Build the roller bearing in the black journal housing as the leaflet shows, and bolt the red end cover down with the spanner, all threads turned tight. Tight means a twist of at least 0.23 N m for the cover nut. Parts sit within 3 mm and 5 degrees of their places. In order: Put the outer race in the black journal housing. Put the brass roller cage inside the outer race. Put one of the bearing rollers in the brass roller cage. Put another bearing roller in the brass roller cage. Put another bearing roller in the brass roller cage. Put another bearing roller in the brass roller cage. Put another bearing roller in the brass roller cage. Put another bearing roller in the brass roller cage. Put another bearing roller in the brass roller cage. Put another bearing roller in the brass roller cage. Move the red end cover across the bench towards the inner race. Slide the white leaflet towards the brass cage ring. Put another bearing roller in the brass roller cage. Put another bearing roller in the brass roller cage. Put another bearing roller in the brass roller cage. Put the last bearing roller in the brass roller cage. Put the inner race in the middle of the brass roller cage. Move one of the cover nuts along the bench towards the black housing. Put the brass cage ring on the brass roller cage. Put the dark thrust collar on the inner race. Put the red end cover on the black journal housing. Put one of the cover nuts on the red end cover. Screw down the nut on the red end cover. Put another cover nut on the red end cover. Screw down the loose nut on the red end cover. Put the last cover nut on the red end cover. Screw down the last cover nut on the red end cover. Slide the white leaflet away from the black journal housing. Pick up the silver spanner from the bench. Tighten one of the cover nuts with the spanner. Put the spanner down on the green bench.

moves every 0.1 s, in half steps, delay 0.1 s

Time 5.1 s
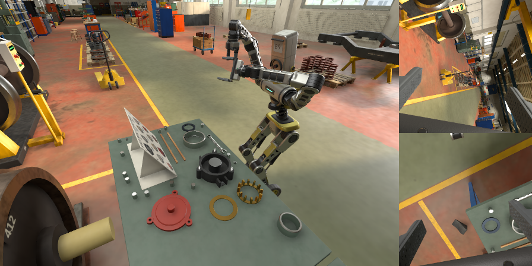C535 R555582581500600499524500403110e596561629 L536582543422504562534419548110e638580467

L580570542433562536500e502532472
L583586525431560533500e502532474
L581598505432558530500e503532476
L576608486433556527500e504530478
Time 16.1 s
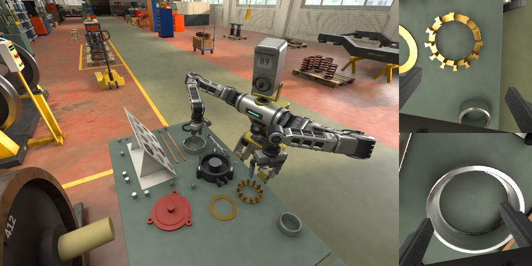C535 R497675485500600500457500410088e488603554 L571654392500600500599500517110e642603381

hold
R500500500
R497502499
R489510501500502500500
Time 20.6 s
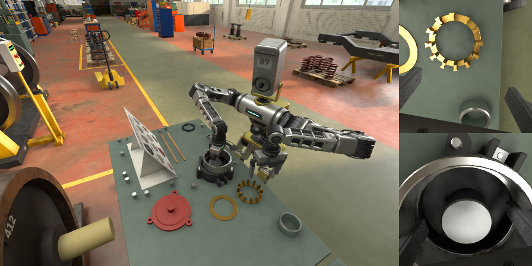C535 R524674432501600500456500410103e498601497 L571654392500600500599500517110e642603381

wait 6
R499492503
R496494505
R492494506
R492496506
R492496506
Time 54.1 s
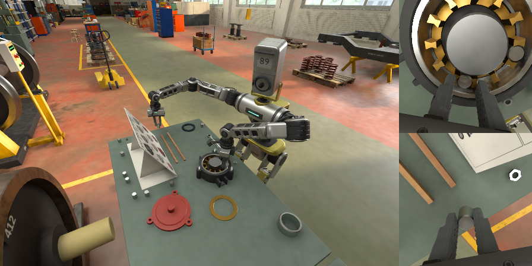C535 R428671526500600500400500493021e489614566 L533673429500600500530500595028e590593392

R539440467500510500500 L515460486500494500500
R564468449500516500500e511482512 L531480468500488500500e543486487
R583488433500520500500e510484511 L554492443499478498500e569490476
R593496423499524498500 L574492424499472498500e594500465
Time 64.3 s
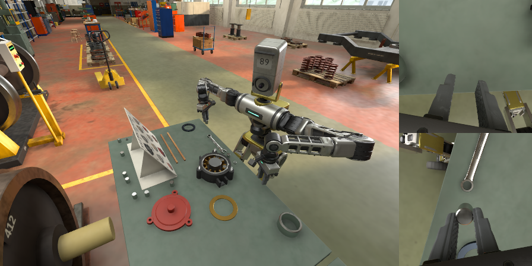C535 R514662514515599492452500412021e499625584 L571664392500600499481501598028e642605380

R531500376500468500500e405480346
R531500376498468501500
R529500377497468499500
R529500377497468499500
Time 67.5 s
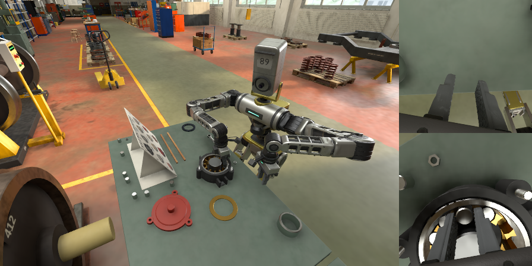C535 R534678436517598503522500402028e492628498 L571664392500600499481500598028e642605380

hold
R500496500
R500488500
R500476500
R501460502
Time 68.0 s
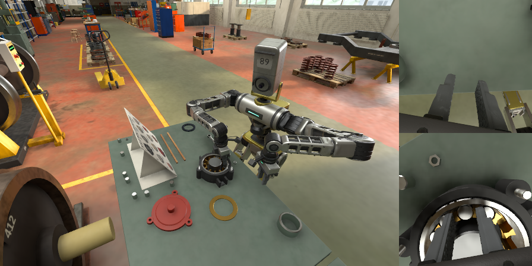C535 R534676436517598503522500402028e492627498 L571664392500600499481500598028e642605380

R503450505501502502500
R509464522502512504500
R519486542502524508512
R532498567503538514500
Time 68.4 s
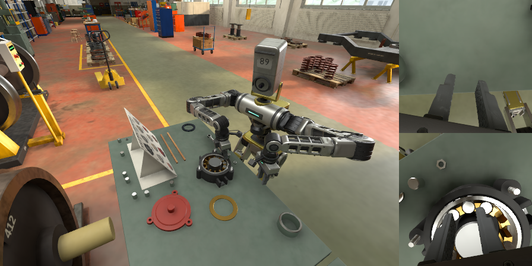C535 R535668439515599503515501401028e491622501 L571664392500600500481500598028e642605380

R542500586502550517500
R541502585500550518500
R532508571499540516500e497470515
R520522544500524509500
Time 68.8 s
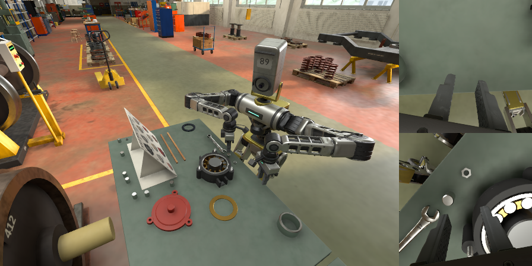C535 R544668457503600500481500402040e489616506 L571664392500600500481500598028e642605380

R510534520501512502500
R503536505
R501528502
R500516500
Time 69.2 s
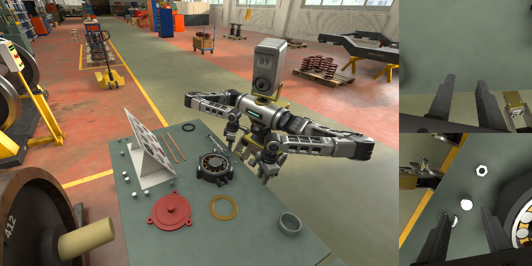C535 R545675461500600500473500404040e489619506 L571664392500600500481500598028e642605380

hold
hold
hold
R497504499
R496510500501500502500
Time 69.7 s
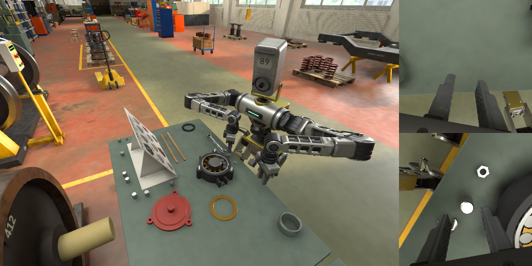C535 R545676461501600500473500404040e488620506 L571664392500600499481500598028e642605380

R493522499
R491534500
R493540499
R498538501
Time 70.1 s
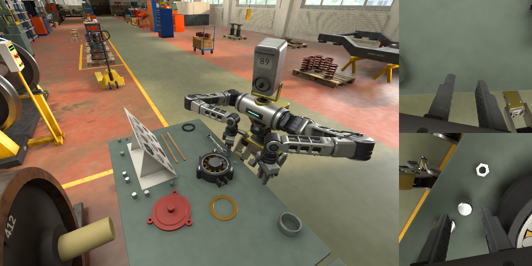C535 R544682461500600501473500404040e488623506 L571664392500600499481500598028e642605380

R500526500
R500514500498500501500
hold
R500502500500500500478
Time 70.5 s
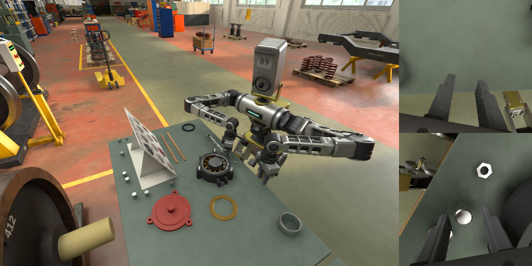C535 R544687461500600500473500404040e488625506 L571664392500600499481500598028e642605380

R500500500
hold
hold
R500498500
R500490500
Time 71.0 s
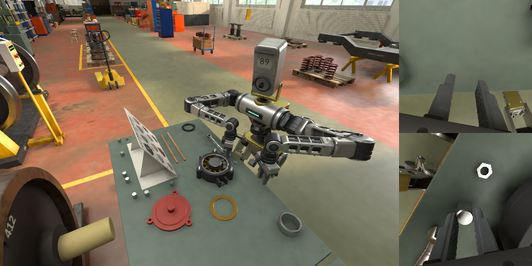C535 R544687461500600500473500404021e488625506 L571664392500600499481500598028e642605380

R500476500
R500448500
R499422498
R498410492500504500500
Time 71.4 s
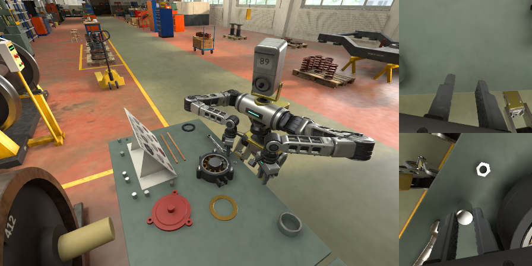C535 R544679461500600500473500404021e488620507 L571664392500600499481500598028e642605380

R493414481500510500500
R483442453500520500500
R472470422500532500500
R462488400500542500500
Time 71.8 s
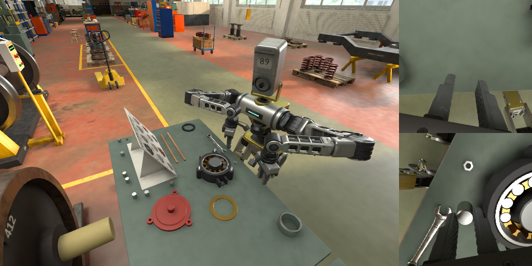C535 R541663453500600500462500408021e491613503 L571664392500600499481501598028e642605380

R459498389500548500500
R460502395500546500500
R464504408498540501500
R477516438498528501500
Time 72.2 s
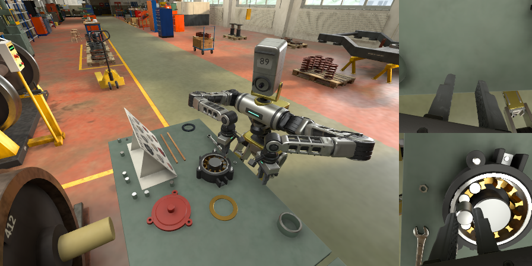C535 R532662430500600501433501426021e498613492 L571664392500600499481501598028e642605380

R487528466498514501500
R494534485498506501500
R498534496
R500522500
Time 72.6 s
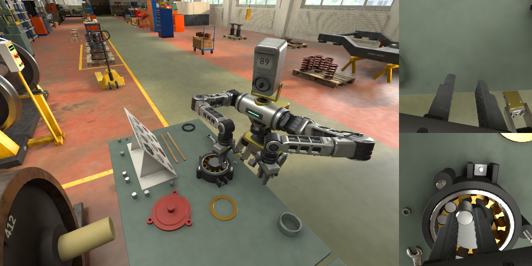C535 R530668423500600500426500433021e500616489 L571664392500600499481501598028e642605380

R500510500
R500502500
hold
hold
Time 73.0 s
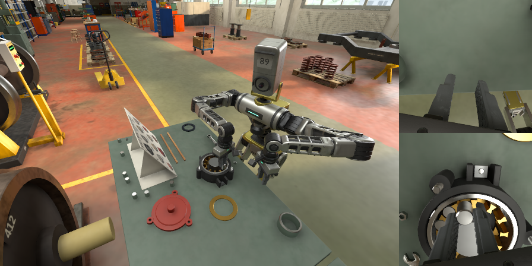C535 R530670424500600500426500433021e499617489 L571664392500600499481500598028e642605380

R500504500e502492499
R500510500e500500500
R503516501e498508501
R501522502
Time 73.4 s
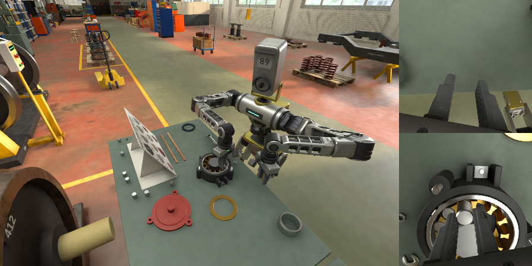C535 R530673424500600500426500433021e499617489 L571664392500600500481500598028e642605380

R500522500
R500522500
R500518500
R500512500
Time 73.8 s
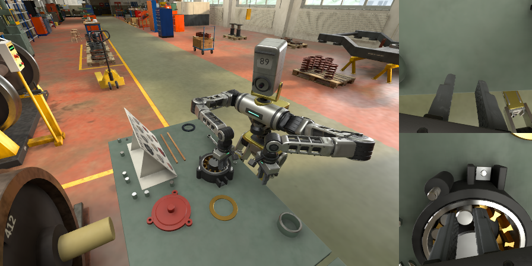C535 R530677424500600500426500433021e499620489 L571664392500600499481500598028e642605380

R500506500
hold
hold
R500500500500500500507
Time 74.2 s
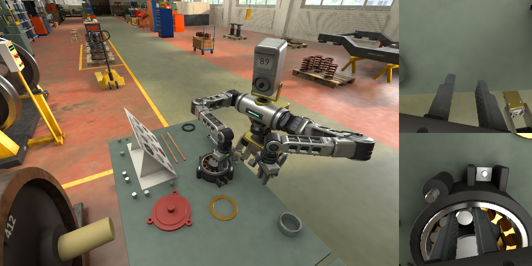C535 R530678424500600500426500433021e499620489 L571664392500600499481500598028e642605380

hold
R500498500
R500488500
R500476500
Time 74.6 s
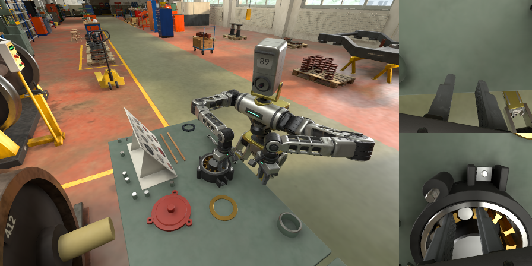C535 R530677424500600500426500433028e499620489 L571664392500600499481500598028e642605380

R500460500
R500446500
R500450500
R500462500
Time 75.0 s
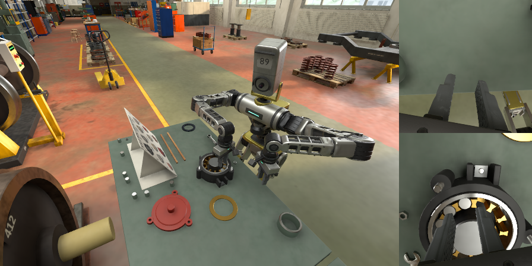C535 R530667424500600500426500433028e500615489 L571664392500600499481500598028e642605380

R500480500
R500492500
hold
hold
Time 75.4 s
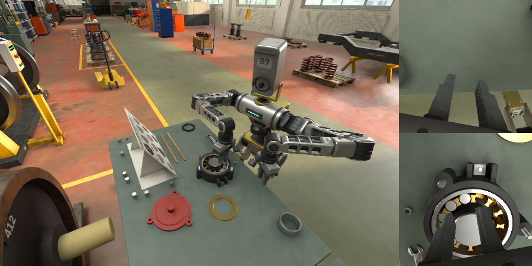C535 R530664424500600500426500433028e500613489 L571664392500600499481500598028e642605380

hold
B500500498
B500500490
B500500479
B500500468
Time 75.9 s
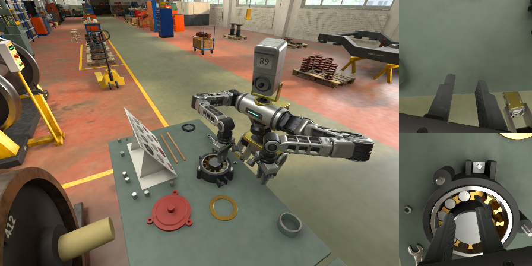C535 R528664426500600500424500435028e500613492 L568664393500600500484500599028e638605379

R498500501 L498500501 B500500458
B500500449
L498500501 B501500441
B501500434
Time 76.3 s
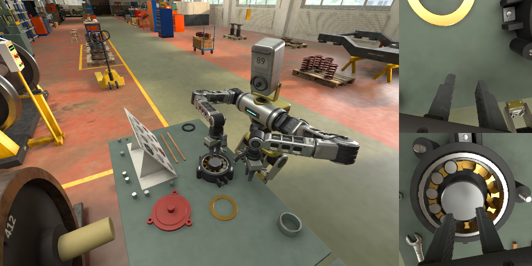C535 R517664438500600500415500448028e499613508 L551664399500600500499500600028e619605374

B501500429
R499500503 B501500426
B501500423
L498500501 B501500423
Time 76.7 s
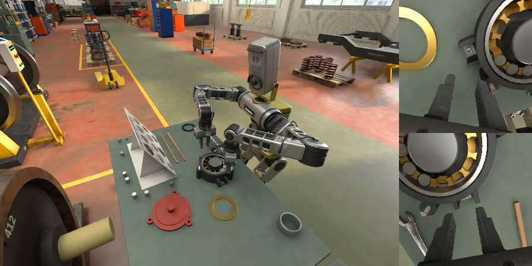C535 R504664458500600500405500468028e503613530 L529664412500600500522500598028e590605373

B501500424
B500500427
B500500431
L502500499 B501500436
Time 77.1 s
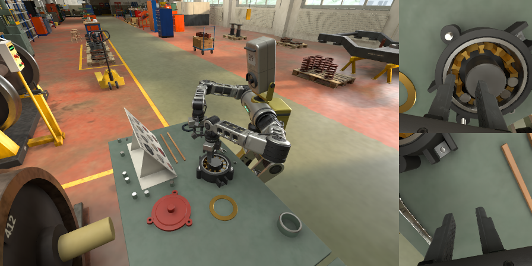C535 R497664481500600500400500491028e512613551 L511664431500600500543500590028e561605379

B501500443
R499500498 B501500452
R501500497 B500500462
B500500472
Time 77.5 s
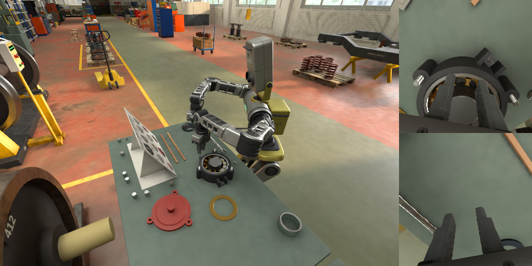C535 R495664496500600500400500506028e521613564 L501664445500600500557501582028e543605386

L501500497 B500500482
R501500497
hold
hold
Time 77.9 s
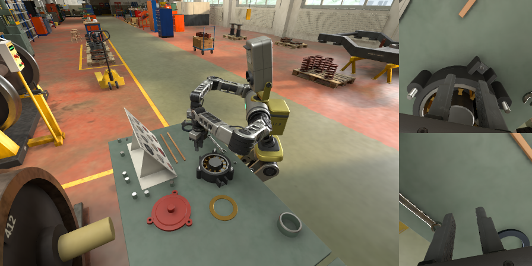C535 R495664499500600500400500509028e523613566 L499664448500600500559501581028e539605387

hold
L500500500
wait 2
L495500494500504500512
L486502485503508501500
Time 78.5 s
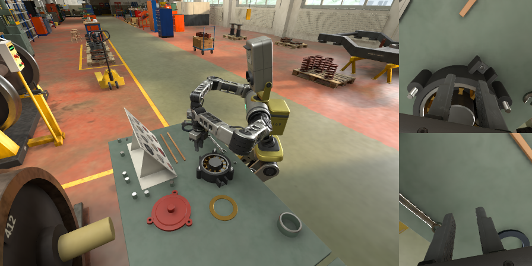C535 R495664499500600500400500509028e523613566 L499664447499600500560501580028e540605387

L466504464505520502500
L444506443507534501500
L429510426508546503500
L419510416509552504500
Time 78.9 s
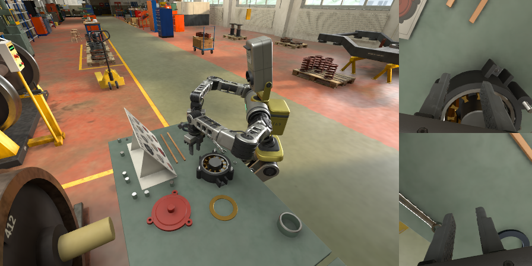C535 R495664499500600500400500509028e523613566 L490665438499600504574498567040e542610384

L416510410510554506500
L416510410511554508500e488504506
L422510418511548508500
L434510433508542507500
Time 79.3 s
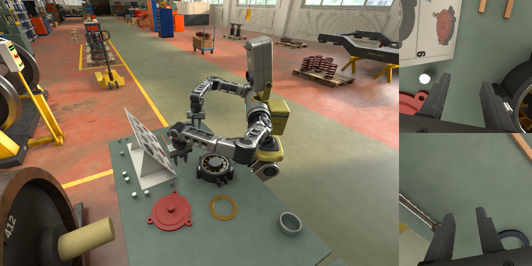C535 R495664499500600500400500509028e523613566 L472667418498599513594497533040e539612385

L455520456504528507500
L475530477501516506500
L489536492
L497536499
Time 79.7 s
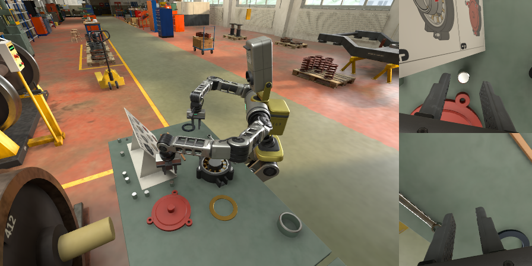C535 R495664499500600500400500509028e523613566 L464672409498599517599500515040e536615387

L500524500500500500500
hold
hold
L499500503
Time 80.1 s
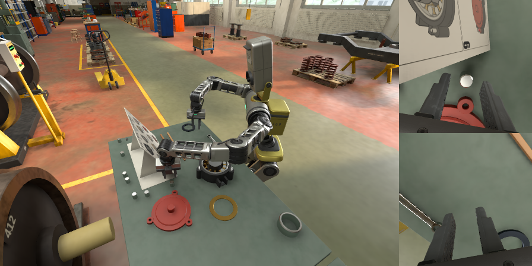C535 R495664499500600500400500509028e523613566 L464676409498599517599500514040e536615387

hold
hold
L503504496
L505510493
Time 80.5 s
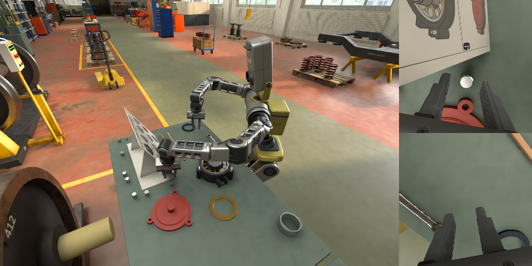C535 R495664499500600500400500509028e523613566 L464677409497599517599500514040e536616387

L508524489
L507534487
L504540491
L503538496
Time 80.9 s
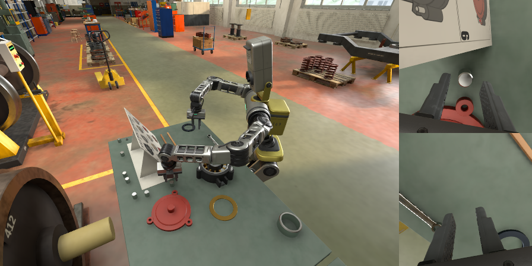C535 R495664499500600500400500509028e523613566 L465684407498599517599500514040e537618386

L500526500
L500514500
hold
L500502500500500500478
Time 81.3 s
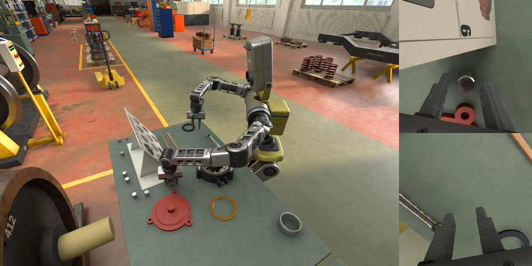C535 R495664499500600500400500509028e523613566 L465688407498599517599500514040e536619386

hold
hold
hold
L499498498
L499490498
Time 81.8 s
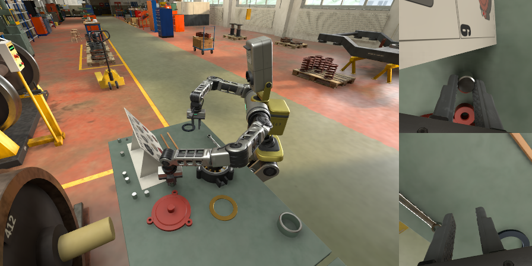C535 R495664499500600500400500509028e523613566 L465688407498599517599500514021e536619386

L500476500
L501448502
L501420502
L507410505
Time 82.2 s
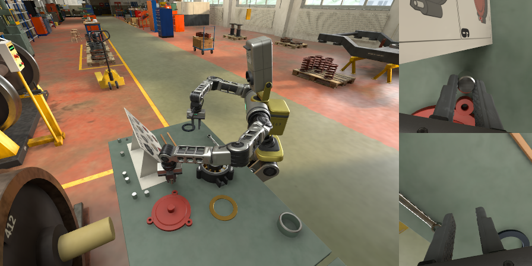C535 R495664499500600500400500509028e523613566 L465677407497599517599500514021e538617385

L517414511
L541440531500498500500
L566470549
L586488562501498497500
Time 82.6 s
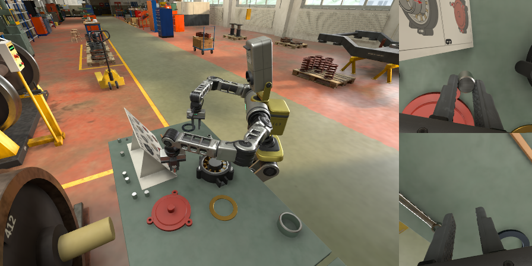C535 R495664499500600500400500509028e523613566 L474663414497599517599501515021e544615382

L597496572501498497500
L602500576502498499500
L604500575502498499500
L604500575
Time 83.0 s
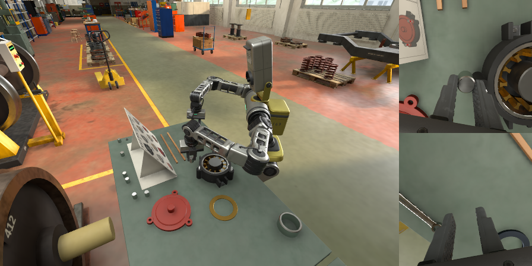C535 R495664499500600500400500509028e523613566 L496663430497599517599501517021e554621377

L601502574501498497500
L590502566501496497500
L576504556
L550516537
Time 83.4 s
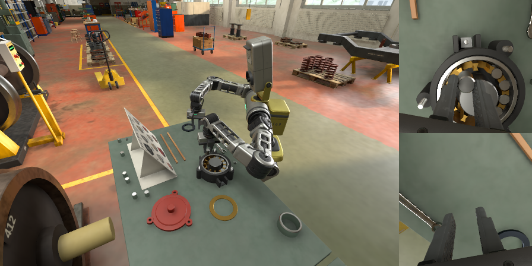C535 R495664499500600500400500509028e523613566 L515663444497599516598500519021e556622376

L526530520502500499500
L509534509
L502532504
L500520500
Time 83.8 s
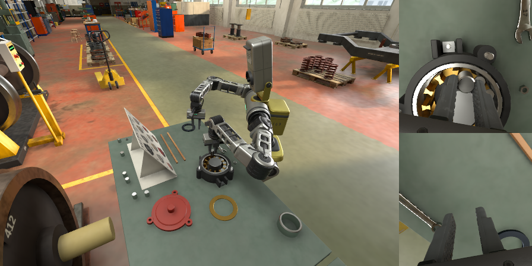C535 R495664499500600500400500509028e523613566 L518670447497598517598500519021e557624376

hold
L500500500
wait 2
L500506500
L500514500
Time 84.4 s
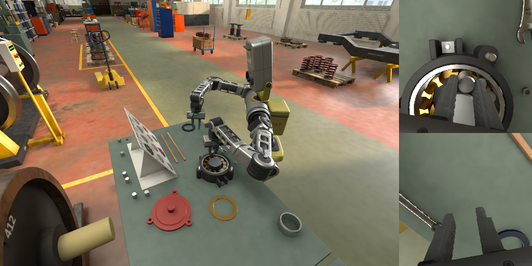C535 R495664499500600500400500509028e523613566 L518671447497598517598500519021e557624376

L499524498
L499528498
L500526500
L500518500
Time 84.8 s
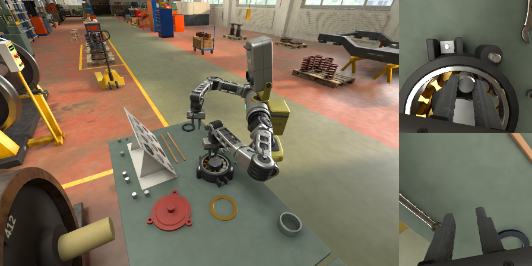C535 R495664499500600500400500509028e523613566 L518676446497598517598499519021e558625375

L500508500
hold
hold
hold
L500500500500500500510
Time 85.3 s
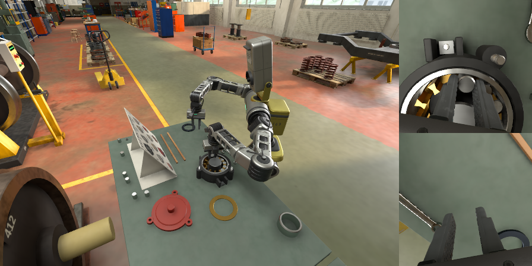C535 R495664499500600500400500509028e523613566 L518678446497598517598500519021e558625375

L500500500500500500507
hold
hold
L500494500
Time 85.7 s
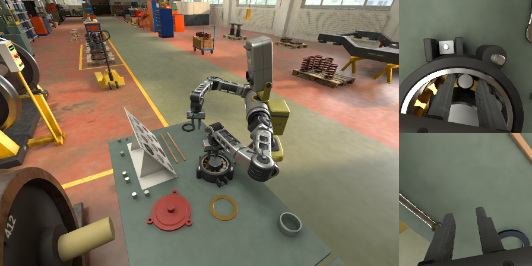C535 R495664499500600500400500509028e523613566 L518678446497598517598500519028e558625375

L500482500
L500468500
L500454500
L493456490500496500500
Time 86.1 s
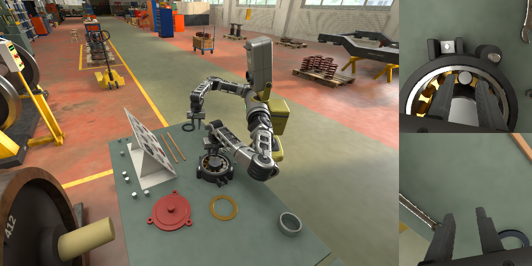C535 R495664499500600500400500509028e523613566 L518671446497598517598500519028e557624375

L480474474501490502500
L461492450501482502512
L439498425502474504500
L427500409503468505500
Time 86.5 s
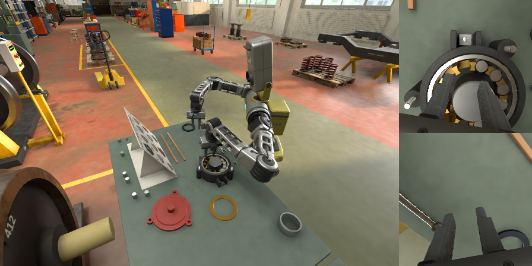C535 R495664499500600500400500509028e523613566 L510668436493598518595501532040e562627374

L423500402503464505500
L421500399502462504500
L421500399503462505500
L419500400503464505500
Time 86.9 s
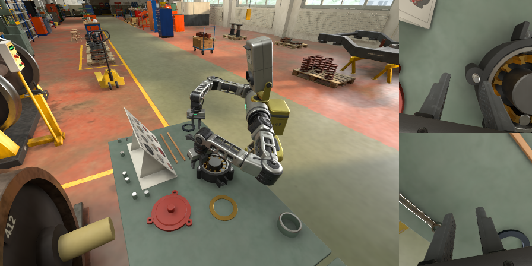C535 R495664499500600500400500509028e523613566 L493668414485597517582502557040e565629374

L419500398505464504500
L419500398505462504500
L419498400505462504500
Re502500499 L422498405505464504500e457470513
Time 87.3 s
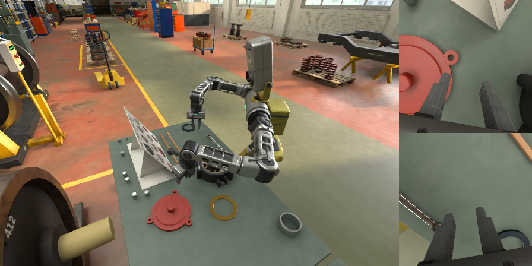C535 R495664499500600500400500509028e523613566 L475667391478596516563501578040e559626375

L425500410503468505500e453464517
L428502429503472505500
L435518470501482502500
L436528506499490503500
